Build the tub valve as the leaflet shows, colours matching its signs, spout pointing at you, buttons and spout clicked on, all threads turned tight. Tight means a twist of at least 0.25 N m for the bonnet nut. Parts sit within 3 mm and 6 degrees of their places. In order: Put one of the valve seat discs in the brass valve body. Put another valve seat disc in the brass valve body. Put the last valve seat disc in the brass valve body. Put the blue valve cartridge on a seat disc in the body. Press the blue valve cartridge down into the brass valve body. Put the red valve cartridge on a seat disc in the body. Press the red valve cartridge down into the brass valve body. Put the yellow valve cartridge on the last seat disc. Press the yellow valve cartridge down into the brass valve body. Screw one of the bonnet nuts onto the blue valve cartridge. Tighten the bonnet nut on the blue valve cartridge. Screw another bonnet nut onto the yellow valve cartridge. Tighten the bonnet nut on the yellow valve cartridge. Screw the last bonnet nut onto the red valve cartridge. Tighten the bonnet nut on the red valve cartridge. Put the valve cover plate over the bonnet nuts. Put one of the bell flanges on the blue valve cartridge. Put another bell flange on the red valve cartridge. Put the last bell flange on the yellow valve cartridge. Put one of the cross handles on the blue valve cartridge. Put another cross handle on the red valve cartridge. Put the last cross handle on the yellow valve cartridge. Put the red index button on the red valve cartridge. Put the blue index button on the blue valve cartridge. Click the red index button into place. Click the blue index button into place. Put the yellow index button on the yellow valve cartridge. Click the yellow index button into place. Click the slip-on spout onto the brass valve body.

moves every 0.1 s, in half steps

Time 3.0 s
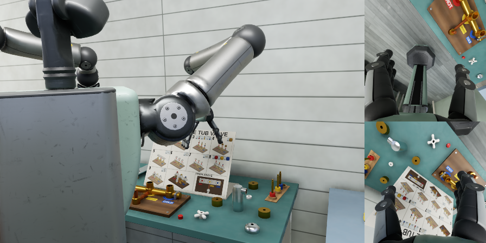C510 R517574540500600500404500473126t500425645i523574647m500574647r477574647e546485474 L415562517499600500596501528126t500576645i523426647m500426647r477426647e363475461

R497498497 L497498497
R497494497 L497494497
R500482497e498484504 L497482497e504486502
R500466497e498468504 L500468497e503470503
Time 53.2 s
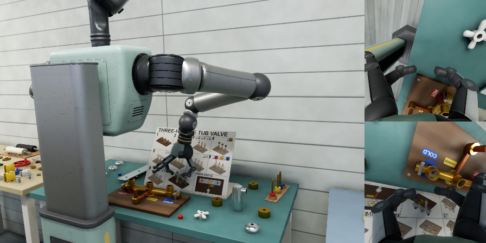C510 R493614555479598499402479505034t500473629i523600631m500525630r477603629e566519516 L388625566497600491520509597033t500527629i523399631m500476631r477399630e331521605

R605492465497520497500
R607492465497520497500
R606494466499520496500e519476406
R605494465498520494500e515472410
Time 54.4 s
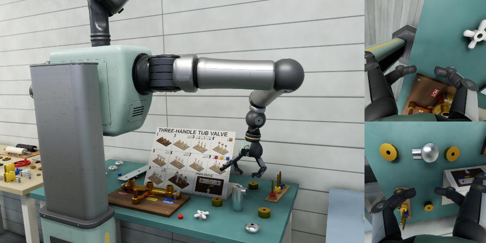C510 R563610538487599503413487547034t500473629i523600631m500525630r477603629e572510468 L388625565497600491520509597033t500527629i523399631m500476631r477399630e331521605

R607490505499520496500e502490511
R604490519500520494500
R598486540499520493500
R582486558498520494500
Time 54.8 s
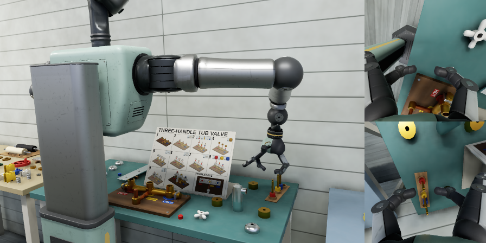C510 R586608542490599505420490559034t500473629i523600631m500525630r477603629e573508474 L388625565497600491521509597033t500527629i523399631m500476631r477399630e331521605

R568488579498520494500
R553490589499518493500
R545494591500518494500
R538502581500516494500
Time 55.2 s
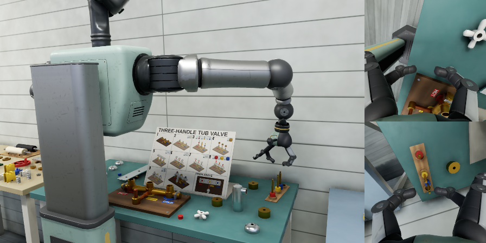C510 R599606561494600505429493570034t500473629i523600631m500525630r477603629e573509495 L388625566497600491521509597033t500527629i523399631m500476631r477399630e331521605

R530512562500512494500
R521520543500510494500
R511520519500508497500
R502510506
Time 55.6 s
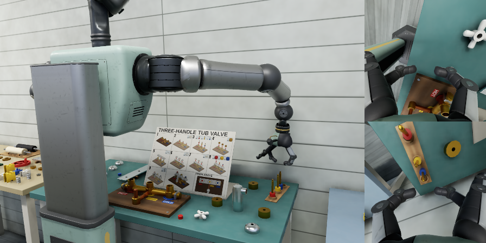C510 R604610571497600505435495576034t500473629i523600631m500525630r477603629e569513509 L388625566497600491521509597033t500527629i523399631m500476631r477399630e331521605

R499500498
hold
hold
hold
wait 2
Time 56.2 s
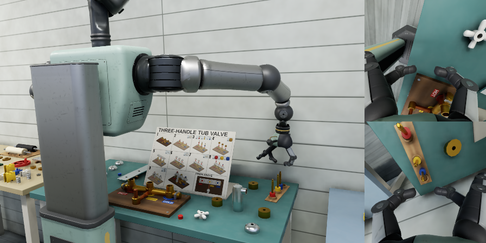C510 R605610572498600505435495576034t500473629i523600631m500525630r477603629e569513509 L388625566497600491520509597033t500527629i523399631m500476631r477399630e331521605

R496498498
hold
hold
hold
R497498497 L508500512500504500500
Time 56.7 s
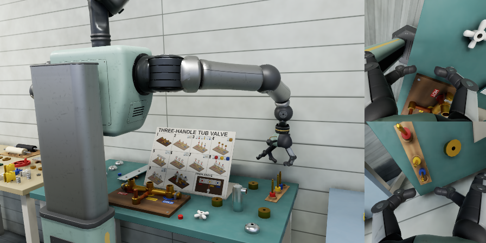C510 R604610572498600505435495576034t500473629i523600631m500525630r477603629e569513509 L388625566497600491520509597033t500527629i523399631m500476631r477399630e331521605

L519500525500506500500
R499498496 L531500536500508500500
L537502542500510500500
L538502547500512500500
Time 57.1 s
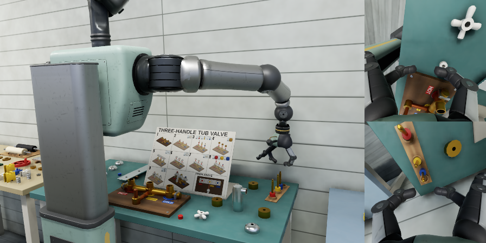C510 R604610571498600505435495576034t500473629i523600631m500525630r477603629e569513508 L394625573497600491526510596033t500527629i523399630m500476631r477399630e337521609

L535500544500512500500
L530500538502510499500
L522500529502506499500e525492513
L510500515
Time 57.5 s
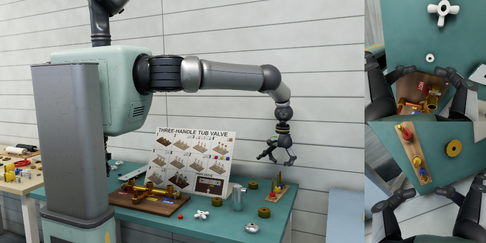C510 R604610571498600505435495576034t500473629i523600631m500525630r477603629e569513508 L401625582496600491533509594033t500527629i523399630m500476631r477399630e343520613

L503498503500502500500
hold
hold
hold
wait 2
